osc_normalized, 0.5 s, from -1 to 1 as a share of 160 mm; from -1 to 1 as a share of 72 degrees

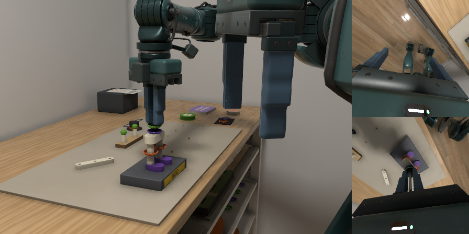R 411 -211 982, 1 0 -100, -58 81 0, 14. L 348 182 1084, 0 0 -100, 0 -100 0, 110. Base. Camera 471 535 1165, -13 -96 -24, -99 14 0

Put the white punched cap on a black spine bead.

[0.000, 0.000, 0.079, 0.000, 0.000, 0.000, 0.47, 0.000, 0.000, 0.000, 0.000, 0.000, 0.000, -1.00, 0.000, 0.000, 0.000]
